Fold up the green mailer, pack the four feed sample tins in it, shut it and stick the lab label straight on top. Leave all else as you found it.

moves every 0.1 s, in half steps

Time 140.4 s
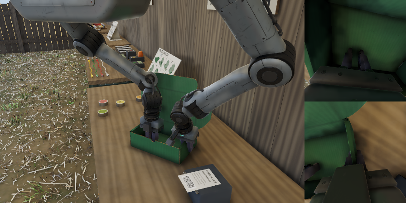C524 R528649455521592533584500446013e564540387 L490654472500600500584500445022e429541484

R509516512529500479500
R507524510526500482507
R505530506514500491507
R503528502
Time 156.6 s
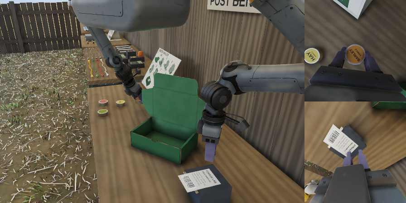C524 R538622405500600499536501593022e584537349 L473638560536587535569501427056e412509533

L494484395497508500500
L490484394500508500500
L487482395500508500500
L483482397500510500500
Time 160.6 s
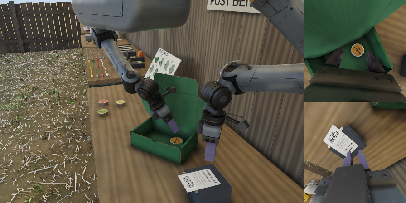C524 R538622405500600499536501593022e584537349 L511631474546587518537500407071e436540520

L414480553500494500500
L408492558500494500500
L406496557500496500500
L409498557500494500500
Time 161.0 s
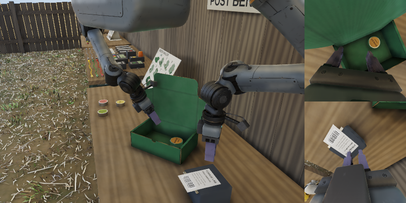C524 R538622405500600499536501593022e584537349 L493629485546587520540500408071e421528526

L410498559499494502500
L411496561499494502500
L414498563500494500500
L421504568500492500500
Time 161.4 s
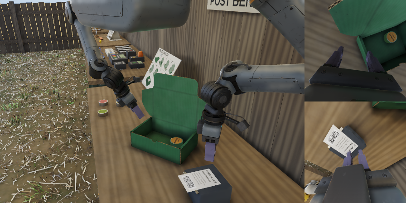C524 R538622405500600499536501593022e584537349 L472628500544587522545500411071e408515529

L429508580500490500500
L441512588500490500500
L445516592500488503500
L448516591500488503500
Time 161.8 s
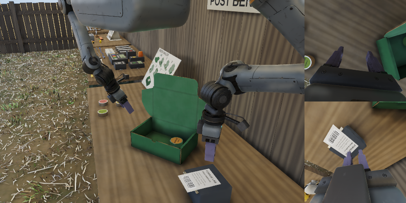C524 R538622405500600499536501593022e584537349 L458631520541587525552500415071e402505529

L448514591500488500500
L445514592500488500500
L444512590500486500509
L442510589500484500500
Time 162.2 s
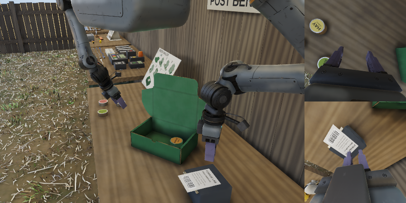C524 R538622405500600499536501593022e584537349 L446634540539587529561500420071e400501529

L439510587502482501500
L438508588502480501500e505498504
L439508587501480498500
L441508588501482498500
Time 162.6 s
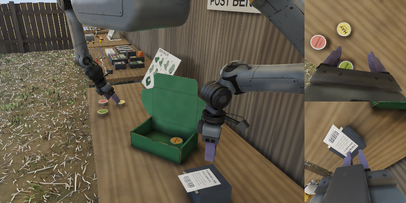C524 R538622405500600499536500593022e584537349 L433636559535587535572500430080e400500530

L436508584500482500500
L437508586502482501500
L439508587503482500500
L440508585501482498500
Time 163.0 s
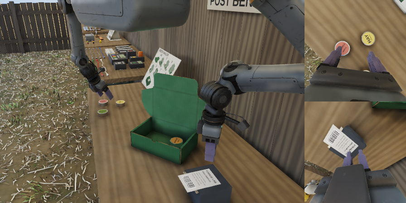C524 R538622405500600499536501593022e584537349 L419638578530587540580500441080e402504529

L450506570500484500500
L474502538
hold
hold
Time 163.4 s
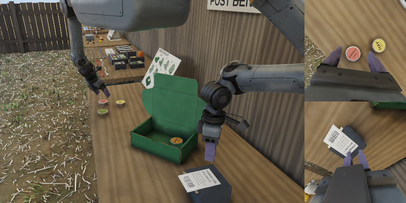C524 R538622405500600499536501593022e584537349 L414638586528587541583500445080e404508529

hold
L496534502502500501500
L495566504
L501570496
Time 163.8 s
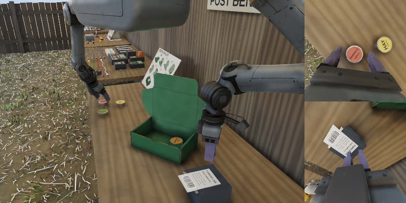C524 R538622405500600499536501593022e584537349 L413647586527587542583500445080e407517527

L501550498
L499526502
hold
hold
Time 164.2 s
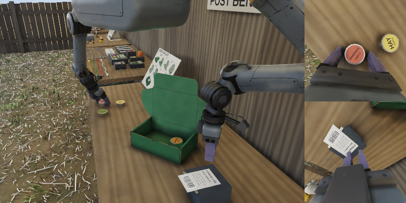C524 R538622405500600499536501593022e584537349 L413652586527587542583500445080e410526523

L500498500500500500471
L500500500
hold
hold
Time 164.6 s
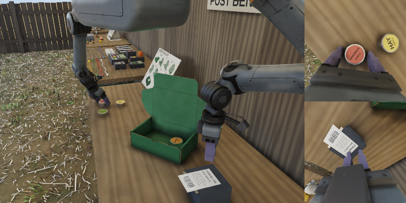C524 R538622405500600499536501593022e584537349 L413652586527587542583500445069e410526523

hold
hold
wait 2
L501494498500500500494
L506468492
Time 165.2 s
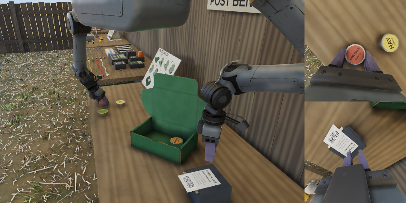C524 R538622405500600499536501593022e584537349 L414652586527587542583500445056e410525523

L515442484
L530444460e472414534
L552464434
L566480420
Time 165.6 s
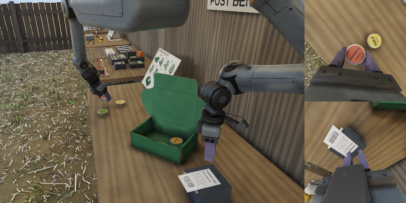C524 R538622405500600499536501593022e584538349 L420642577527586542584501445056e404508530

L566486420
L564488423
L564486423
L563486420
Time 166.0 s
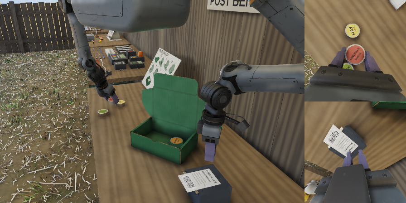C524 R538622405500600499536501593022e584537349 L433639562527587542584501445056e402503530

L559486419
L554484416
L553482414
L550480415
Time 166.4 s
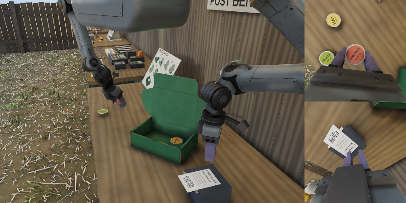C524 R538622405500600499536501593022e584537349 L447635541527587542584501445056e402504530

L548480414e512518501
L548480414
L550480415
L551480413
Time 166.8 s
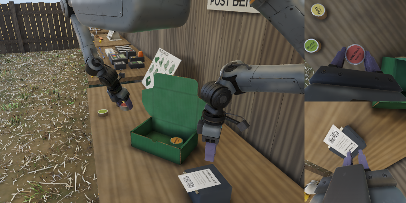C524 R538622405500600499536501593022e584538349 L456631524527587542583501445056e405509529

L553482414
L561488420
L568494424e549570485
L575498431e562574482
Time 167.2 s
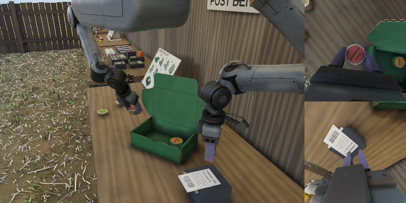C524 R538622405500600499536501593022e584537349 L469627506527587542583500445056e412522527

L580502438
L582506442
L584508443
L582508445
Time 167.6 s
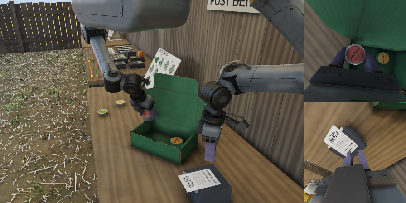C524 R538622405500600499536501593022e584538349 L489628490527587542583500445056e427538521

L575506451
L545502471
L514500491
hold
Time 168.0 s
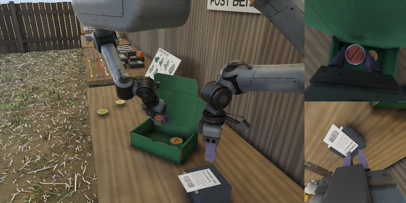C524 R538622405501600499536501593022e584537349 L499629484527587542584501445056e438544516

hold
L500542500
L500582500
L496590499
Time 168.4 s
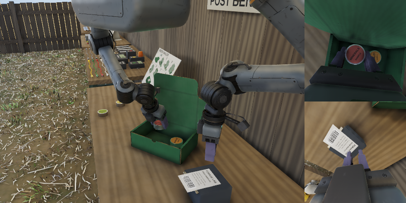C524 R538622405500600499536501593022e584538349 L499635484527586542584501445056e434547512

L497578500
L499558502
L498540499500500500514
L500520500
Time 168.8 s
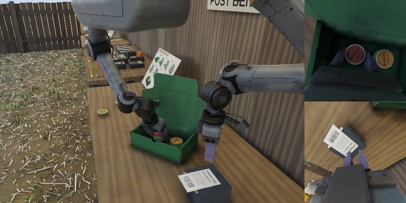C524 R538622405500600499536501593022e584537349 L499652484527586542584501445056e433551506

hold
hold
hold
hold
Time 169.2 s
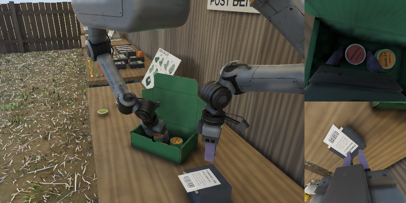C524 R538622405500600499536501593022e584538349 L499652484527586542584500445070e433551505

L500494500
L500460497
L497422498
L488404503
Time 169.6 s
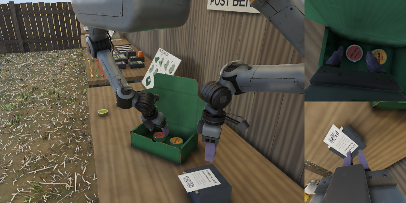C524 R538622405500600499536501593022e584537349 L498641483527586542583500445070e433549509

L474406511
L451426528498500503500
L432446544495500504500
L420458552495500504500
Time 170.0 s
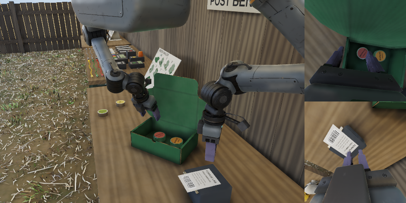C524 R538622405500600499536500593022e585537349 L487626490526588540583500445070e427538520

L419464554495500504500
L420470555495500504500
L422476559495500504500
L431490568495500504500
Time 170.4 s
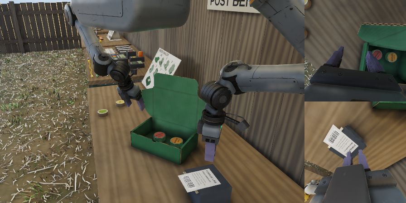C524 R538622405500600499536501593022e584537349 L469620503523590536583501445070e408517527

L439506577495500504500
L450522582494500505500
L457532586492500504500
L462536587492500504500
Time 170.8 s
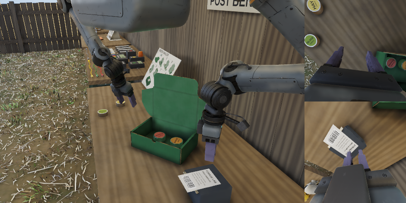C524 R538622405500600499536501593022e584537349 L459625522521592532583500445070e401502530

L462538587494500505510
L463536585494500505500
L466534587494500505500
L467530590494500505500
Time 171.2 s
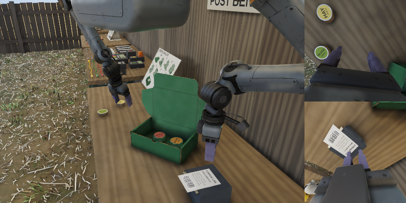C524 R538622405500600499536501593022e584537349 L451633541518595527583500445080e401500531

L473524592495500504500
L476518595494500505500
L477514596494500505500
L479510597494500505500e526512512
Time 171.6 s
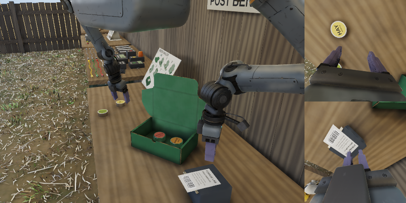C524 R538622405500600499536501593022e584537349 L445637562514596523583500445080e404501532

L479512597494500505500
L481510598495500504500
L479510587494500505500
L489506554
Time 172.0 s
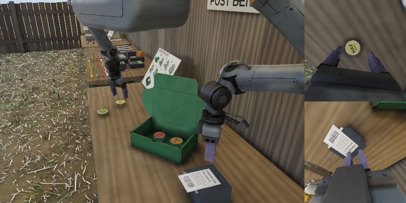C524 R538622405500600499536500593022e584538349 L441639582511598518583500445080e412507534

L497502518
hold
hold
hold
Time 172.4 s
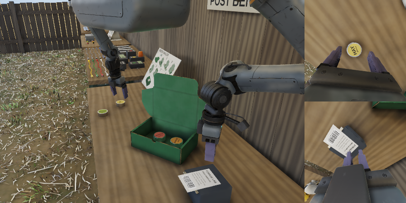C524 R538622405500600499536501593022e584538349 L441639582511598518583501445080e413508534

hold
L500534500498500499500
L500566503
L502568497
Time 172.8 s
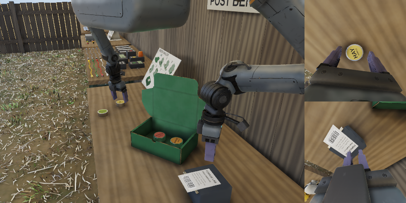C524 R538622405500600499536501593022e584538349 L441649583512598517583500445080e417514533

L501548498
L499524502
hold
hold
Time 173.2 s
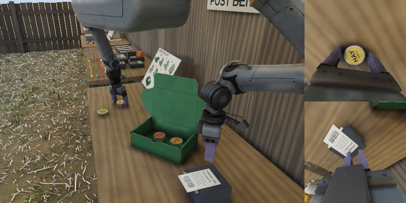C524 R538622405500600499536501593022e584538349 L441653582512598517583500445080e422521532

L500500500500498500470
hold
L500500500500500500500
hold
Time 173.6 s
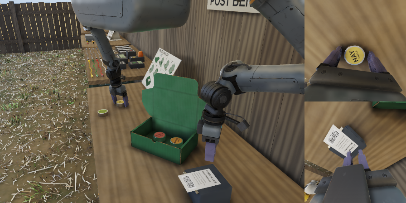C524 R538622405500600499536501593022e584538349 L441653583511598517584500445076e422521532

hold
hold
hold
hold
L501496498
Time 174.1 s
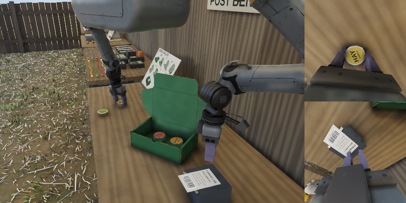C524 R538622405500600499536501593022e584538349 L441653582512598517584500445056e421521532

L504468491
L509442479
L518448451
L532468421
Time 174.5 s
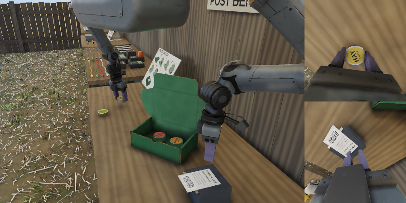C524 R538622405500600499536500593022e584538349 L444643574511598518584500445056e414510533

L540484405
L539490406
L539490409
L539490406
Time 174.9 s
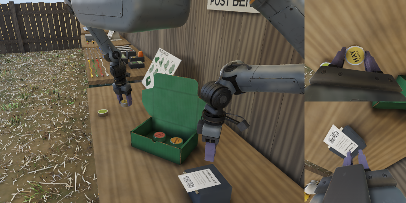C524 R538622405500600499536501593022e584538349 L453641554511598518584500445056e409506533

L539490406e502498501
L536490407
L534486405
L528484403
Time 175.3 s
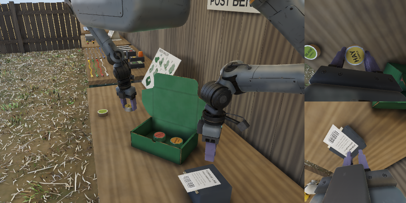C524 R538622405500600499536501593022e584537349 L460638533511598518584500445056e409507533

L524480403
L523476404
L520476405
L519476406
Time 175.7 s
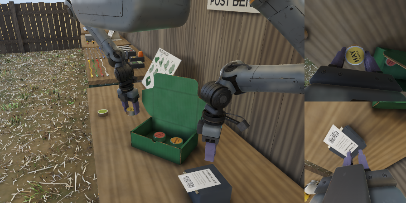C524 R538622405500600499536501593022e584537349 L465633514511598517584500445056e409509532

L524476405
L530478407
L542484411e538548493
L553490414
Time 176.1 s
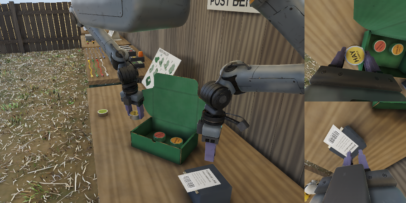C524 R538622405500600499536501593022e584537349 L473628491512598517584500445056e414517530

L567496422
L572502429
L575504434
L577504435
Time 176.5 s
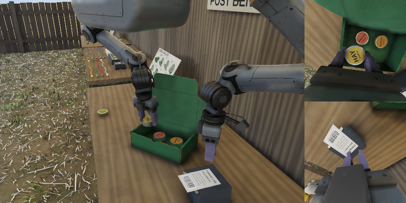C524 R538622405500600499536501593022e584538349 L489628476512598517584500445056e426534524

L577504435
L577504435
L574504436
L566502442
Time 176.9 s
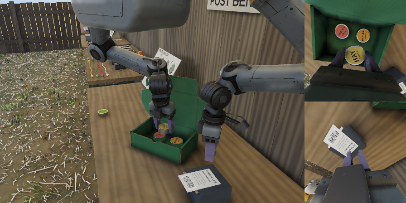C524 R538622405500600499536501593022e584538349 L506629461511598517584500445056e437552506

L541500466
L513500490
hold
hold
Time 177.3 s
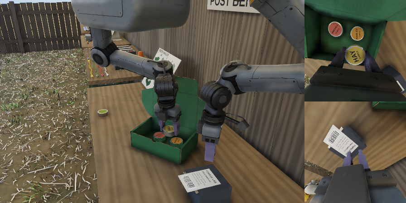C524 R538622405500600499536501593022e584537349 L509629459511598517584500445056e440555500

hold
hold
L501542498e527484531
L502582497e554474548
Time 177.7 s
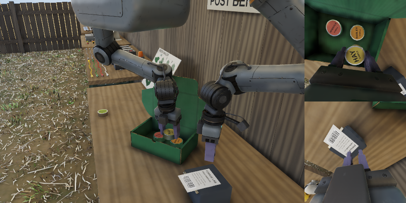C524 R538622405500600499536501593022e584537349 L509636458511598518584501445056e443554502

L503588502
L502578501
L499560502
L500540500500500500514
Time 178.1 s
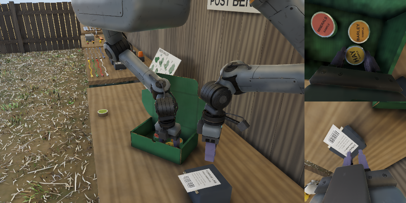C524 R538622405500600499536501593022e584537349 L509651458511598518584500445056e453552506

L500520500
hold
hold
hold
hold
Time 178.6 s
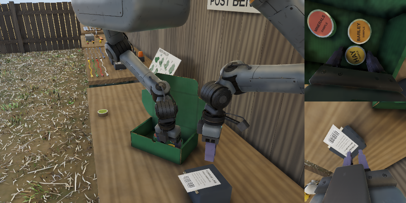C524 R538622405500600499536501593022e584537349 L509653458511598518584500445070e454552506

L500492500
L498458496
L494422495
L484408505
